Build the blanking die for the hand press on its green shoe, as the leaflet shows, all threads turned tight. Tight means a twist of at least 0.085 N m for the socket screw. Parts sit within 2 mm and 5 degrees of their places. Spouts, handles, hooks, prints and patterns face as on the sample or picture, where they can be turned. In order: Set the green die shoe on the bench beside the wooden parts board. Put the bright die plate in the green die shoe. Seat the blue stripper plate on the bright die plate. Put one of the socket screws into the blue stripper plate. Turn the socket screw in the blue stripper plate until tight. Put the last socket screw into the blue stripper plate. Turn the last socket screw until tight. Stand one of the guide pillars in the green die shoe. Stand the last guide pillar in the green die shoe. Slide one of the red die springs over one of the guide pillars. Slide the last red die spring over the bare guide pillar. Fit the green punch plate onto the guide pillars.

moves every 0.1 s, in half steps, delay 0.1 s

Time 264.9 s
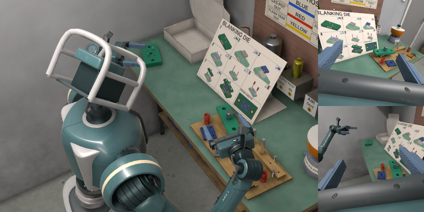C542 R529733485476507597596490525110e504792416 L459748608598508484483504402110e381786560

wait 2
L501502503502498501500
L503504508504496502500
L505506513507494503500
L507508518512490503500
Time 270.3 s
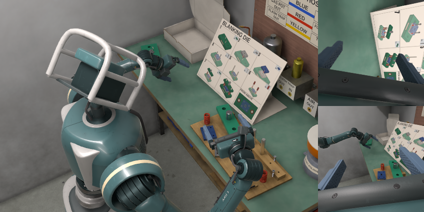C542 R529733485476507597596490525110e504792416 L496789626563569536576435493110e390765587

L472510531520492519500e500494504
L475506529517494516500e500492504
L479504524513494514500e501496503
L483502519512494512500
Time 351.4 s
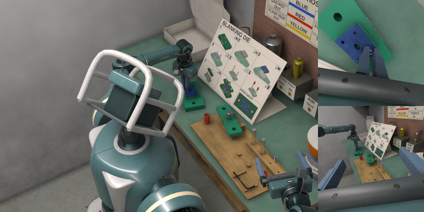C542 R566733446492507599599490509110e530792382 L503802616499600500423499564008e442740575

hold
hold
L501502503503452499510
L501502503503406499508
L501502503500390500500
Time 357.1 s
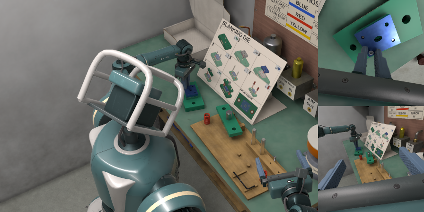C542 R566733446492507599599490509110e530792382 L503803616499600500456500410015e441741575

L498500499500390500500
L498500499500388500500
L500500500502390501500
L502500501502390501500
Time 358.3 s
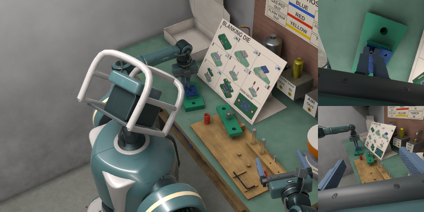C542 R566733446492507599599490509110e530792382 L503803616500600500598500520009e441743574

L500500500500600500500
L500500500500600500500
L500500500500600500500
L500500500500600500500
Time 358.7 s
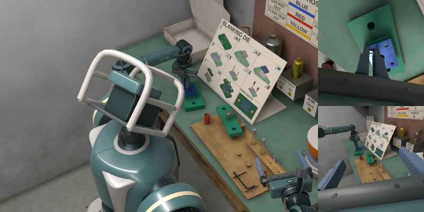C542 R566733446492507599599490509110e530792382 L503803616499600500586501449008e441742574

L500500500500598500500
L500500500500598500500e503490503
L500500500500600500500
L500500500498600499500
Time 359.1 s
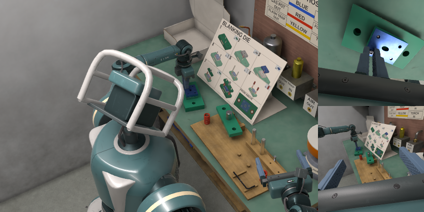C542 R566733446492507599599490509110e530792382 L503803616499600500527501404008e441741575

L500500500498600499500
L500500500500600500500
L500500500500600500500
L500500500500598500500
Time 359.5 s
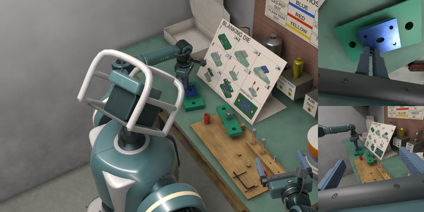C542 R566733446492507599599490509110e530792382 L503803617499600500453500412008e441741575

L500500500500600500500
L500500500498600499500
L500500500498600499500
L500500500500600500500
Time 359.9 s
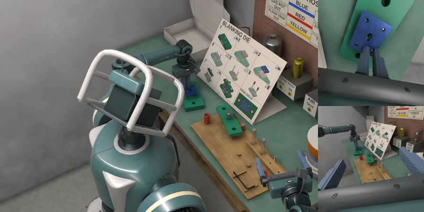C542 R566733446492507599599490509110e530792382 L503803617499600500405499468008e441741575

L500500500500600500500
L500500500500598500500
L500500500500592500500
L498500499500560500500
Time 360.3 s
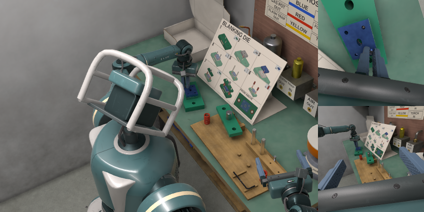C542 R566733446492507599599490509110e530792382 L503803617499600500409499542008e441741575

hold
hold
hold
L500500500500452500510
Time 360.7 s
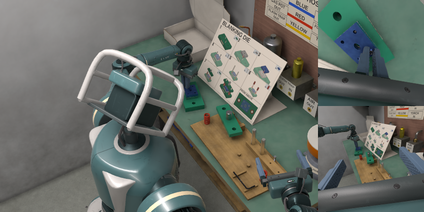C542 R566733446492507599599490509110e530792382 L503803617499600500423499564008e441741575

L500500500500406500507
L500500500500392500500
L501500498500390500500
L501500498500390500500
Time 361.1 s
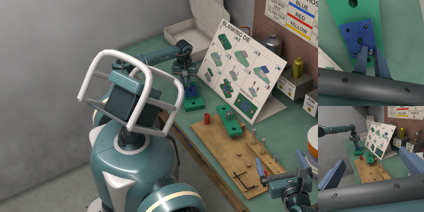C542 R566733446492507599599490509110e530792382 L503803617499600500401499514015e441741575

L500500500500392500500
L500500500500392500500
L500500500500390500500
L500500500500390500500
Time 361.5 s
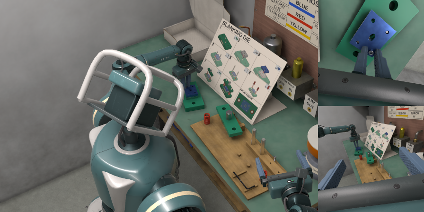C542 R566733446492507599599490509110e530792382 L503803616499600500423499436015e441742575

L499500502502392501500
L500500500502390501500
L500500500500390500500e501492503
L500500500500390500500
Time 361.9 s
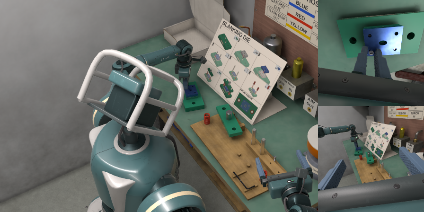C542 R566733446492507599599490509110e530792382 L503803616499600501496501400015e441742574

L499498502500392500500
L500500500500390500500
L500500500500390500500
L501500498500390500500
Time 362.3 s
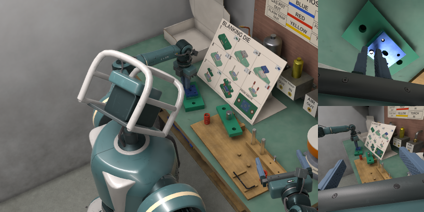C542 R566733446492507599599490509110e530792382 L503803617499600500572501430015e441741575

L500500500500390500500
L500502500499390502500
L500500500499406502485
L500500500502480501500
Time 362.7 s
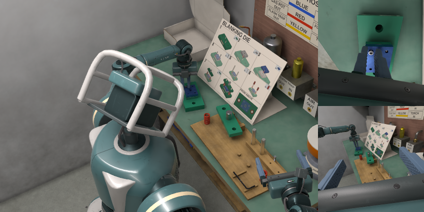C542 R566733446492507599599490509110e530792382 L503803617499600500600501507015e441742575

L500500500500556500500
L500500500500592500500
L500500500500600500500
L500500500500600500500
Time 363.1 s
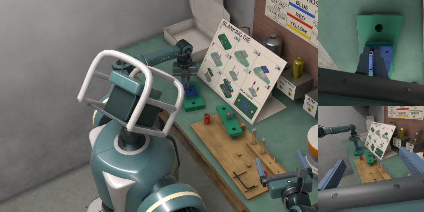C542 R566733446492507599599490509110e530792382 L503803616499600500599501485009e441742575

L500500500498602499500
L500500500498600499500
L500500500498598499500
L500500500498600499500
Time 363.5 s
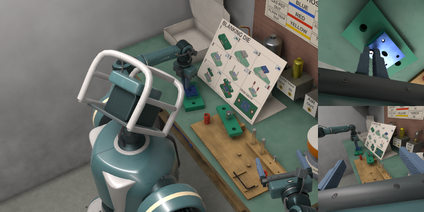C542 R566733446492507599599490509110e530792382 L503803616499600500561501421008e441742575

L500500500498600499500
L500500500498600499500
L500500500498598499500
L500500500498600499500
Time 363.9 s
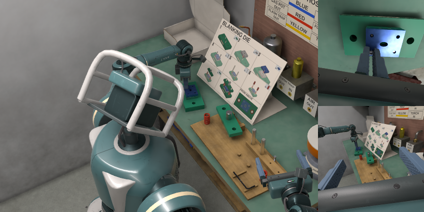C542 R566733446492507599599490509110e530792382 L503803616499600500489500401008e441742575

L500500500498602499500
L500500500498600499500
L500500500500598500500
L500500500500600500500
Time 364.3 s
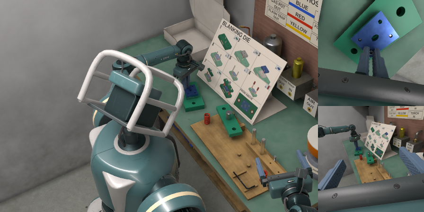C542 R566733446492507599599490509110e530792382 L503803616499600500424499436008e441741575

L500500500500600500500
L500500500498598499500
L500500500498600499500
L500500500500600500500
